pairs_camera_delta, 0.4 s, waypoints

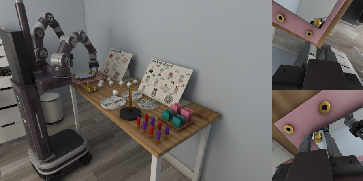R -420 -168 1737, -2 92 39, -95 10 -28, 42. L -674 -244 1731, -1 92 39, -55 32 -77, 42. Base. Camera 600, 1 -92 -40

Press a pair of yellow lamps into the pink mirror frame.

R: position x=+0 y=-10 z=-5 rotation rx=+0.0 ry=+0.1 rz=+0.0 | L: position x=+9 y=+3 z=-7 rotation rx=-0.1 ry=-1.8 rz=-0.8 grip=-6 | base forward=+0 left=+0 turn_left=+0.0
